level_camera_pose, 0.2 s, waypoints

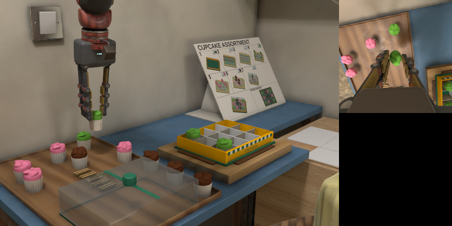R -193 253 918, -8 99 9, 81 1 59, 32. Camera 393, 0 28 96, 100 0 0
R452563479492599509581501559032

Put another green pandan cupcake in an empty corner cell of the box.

R464563483493599509581500559030
